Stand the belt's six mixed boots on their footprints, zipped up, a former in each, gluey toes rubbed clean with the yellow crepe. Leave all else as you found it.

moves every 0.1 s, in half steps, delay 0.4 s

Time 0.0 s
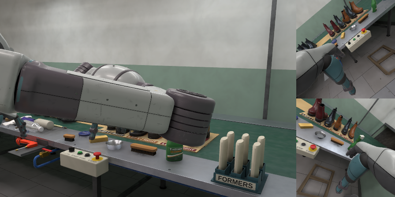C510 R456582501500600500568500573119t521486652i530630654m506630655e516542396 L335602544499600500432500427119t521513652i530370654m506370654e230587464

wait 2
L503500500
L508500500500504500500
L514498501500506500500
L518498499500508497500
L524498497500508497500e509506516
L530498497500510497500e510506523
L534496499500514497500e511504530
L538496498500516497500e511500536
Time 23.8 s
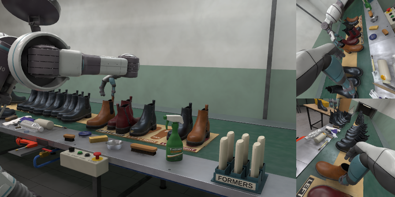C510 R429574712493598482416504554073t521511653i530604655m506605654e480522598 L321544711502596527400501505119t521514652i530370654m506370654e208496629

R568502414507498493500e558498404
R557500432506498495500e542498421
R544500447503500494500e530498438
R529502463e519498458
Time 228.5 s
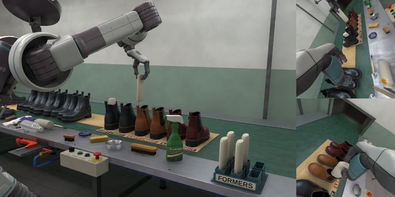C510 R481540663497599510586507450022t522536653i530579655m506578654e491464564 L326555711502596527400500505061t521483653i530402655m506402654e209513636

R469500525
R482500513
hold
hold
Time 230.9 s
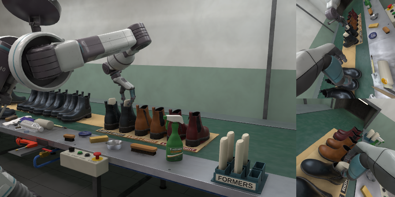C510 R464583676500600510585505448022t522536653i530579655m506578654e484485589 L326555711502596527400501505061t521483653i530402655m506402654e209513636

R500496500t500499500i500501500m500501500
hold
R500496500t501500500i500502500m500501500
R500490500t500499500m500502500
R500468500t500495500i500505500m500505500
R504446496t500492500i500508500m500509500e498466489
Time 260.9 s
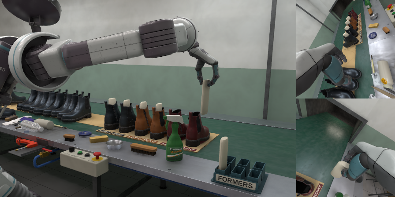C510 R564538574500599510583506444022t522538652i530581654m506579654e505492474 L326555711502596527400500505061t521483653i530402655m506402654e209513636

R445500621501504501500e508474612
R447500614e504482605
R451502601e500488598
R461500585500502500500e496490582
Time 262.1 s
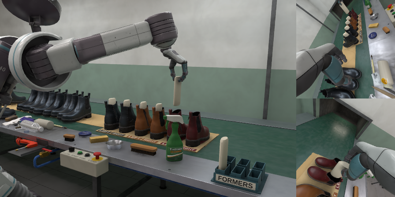C510 R539539629500599510580506441022t522538652i530581654m506579654e509481524 L326555711502596527400501505061t521483653i530402655m506402654e209513636

hold
R489522499499494496500
R480548499497490494500
R485580498
R494600500499498499500e510540505
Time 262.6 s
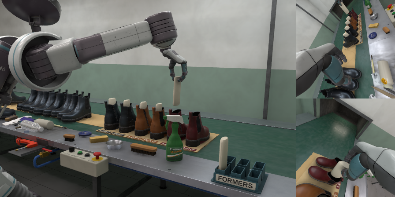C510 R539539629500599510580506441022t522538652i530581654m506579654e509481524 L326555711502596527400501505061t521483653i530402655m506402654e209513636

R500614500e509544510
R500614500e509548510
R500600500e508544509
R499584499e505536509
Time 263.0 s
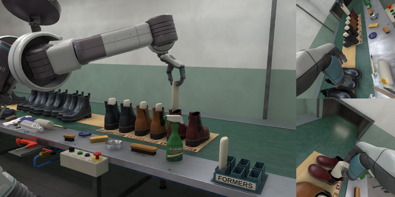C510 R536550629502600509583503444022t522537652i530581654m506579654e511487524 L326555711502596527400501505061t521483653i530402655m506402654e209513636

R500560500e504526507
R499546499e503520506
R501524501
R499520499
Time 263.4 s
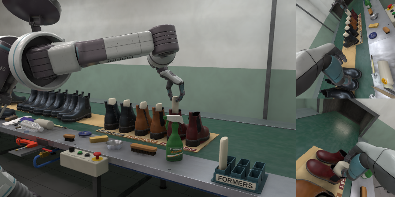C510 R536572629502600509583503444022t522537652i530581654m506579654e512495527 L327555711502596527400501505061t521483653i530402655m506402654e209513636

R500510500
hold
hold
hold
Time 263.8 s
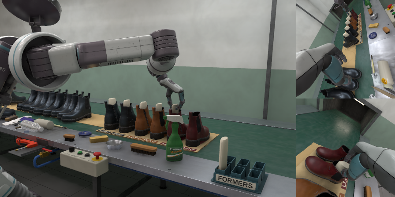C510 R536581629502600509583503444022t522537652i530581654m506579654e513499527 L326555711502596527400501505061t521483653i530402655m506402654e209513636

R500498500t500506499i500497499m500497499
Rt499500500i500499500m500499500
R500496500t500499500i500501500m500501500
R500496500
R500494500t500500499i500501500m500501500
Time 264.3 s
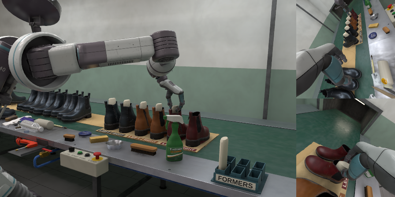C510 R536582629502600509583503444022t522537652i530581654m506579654e513499527 L326555711502596527400501505061t521483653i530402655m506402654e209513636

R500490500t500499500i500501500m500502500
R500470500t500495500i500505500m500506500
R502448496t500491500i500508500m500509500
R509436468t500492500e499470463
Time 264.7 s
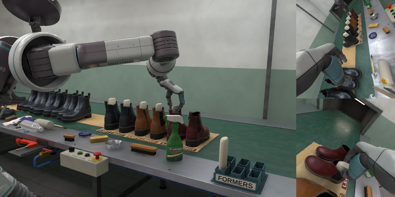C510 R536581629502600509583503444025t522536653i530582654m506580654e513499527 L326555711502596527400501505061t521483653i530402655m506402654e209513636

R519444434499498501500i500503500e500470429
R530468399m500502500e504492394
R537496377e502508374
R543512366501500501500e496520365
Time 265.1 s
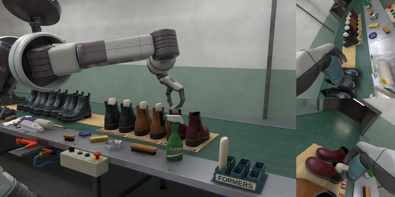C510 R537574628502600509583503444038t522529653i530588654m506587654e512495524 L326555711502596527400501505061t521483653i530402655m506402654e209513636

R542514367e488522362
R540514369500498503500e481526366
R537514369e473528370
R540508369e466528374
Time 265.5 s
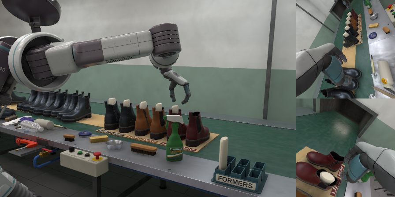C510 R543569606502600509584503445043t521526653i530590654m506590654e512495499 L326555711502596527400501505061t521483653i530402655m506402654e209513636

R540512366501500501500e459532378
R542514367
R542510367
R540512369499500501500
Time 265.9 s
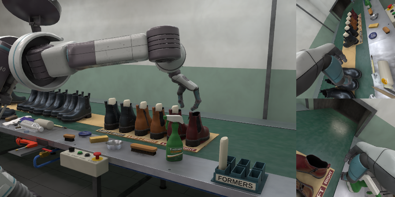C510 R551571579500600510584505446043t521526653i530590654m506590654e506501472 L326555711502596527400501505061t521483653i530402655m506402654e209513636

R539512370499498501500
R540512369
R539514370500500500500
R538510379
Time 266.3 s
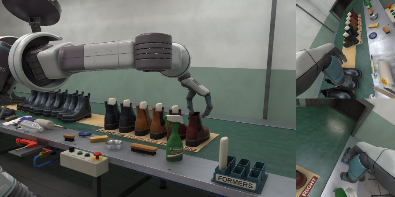C510 R559573551500599510584506446043t521526653i530590654m506590654e495510449 L326555711502596527400501505061t521483653i530402655m506402654e209513636

R533510394501500501500
R527508413e457526458
R522508432e467528470
R516504453e478516479
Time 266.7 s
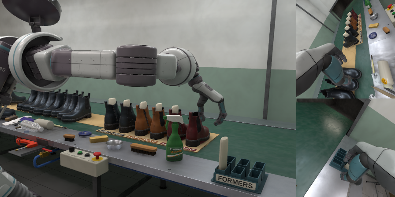C510 R567576524498599510585507447043t521526653i530590654m506590654e482518432 L326555711502596527400501505061t521483653i530402655m506402654e209513636

R510502469e485508487
R505502485
hold
R500500500
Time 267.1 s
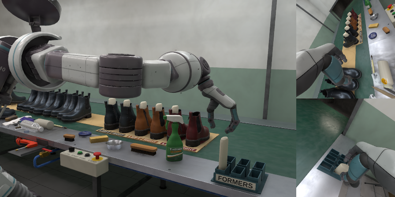C510 R572577507497599511585508447043t521526653i530590654m506590654e475523425 L326555711502596527400501505061t521483653i530402655m506402654e209513636

hold
R499500501500498500500
hold
R500512500t500502500i500497500m500497500
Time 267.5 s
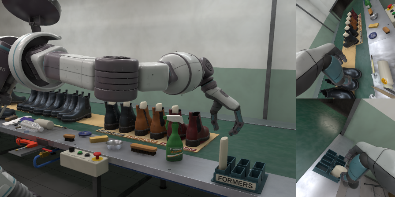C510 R573578504498599511585508447043t521526653i530590654m506590654e474523424 L326555711502596527400501505061t521483653i530402655m506402654e209513636

R503534500t500506500i500494500m500494500
R503552500t500509500i500491500m500491500
R504558502t500510500i500490500m500490500
R503548500500502500500t500499500i500499500m499500500
R501534499t500503499i500497499m500499499
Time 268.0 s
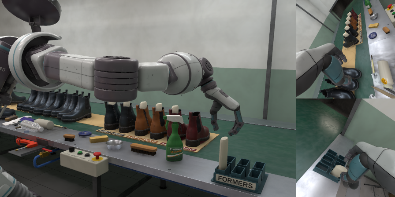C510 R573579504498599511585508448041t521527653i530588654m506589654e474523424 L326555711502596527400501505061t521483653i530402655m506402654e209513636

R501520499t501509498i500494498m500498499
R501510499t501513497i500492498m500495499
Rt501511498
Ri500493498
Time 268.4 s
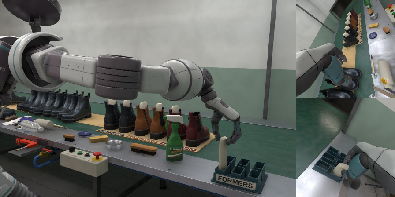C510 R574590505497599511585508447027t521534653i530581654m506582654e475522425 L326555711502596527400501505061t521483653i530402655m506402654e209513636

hold
R500488500t501511498m500496499
R500462500
R501426501e494508497
R501394501
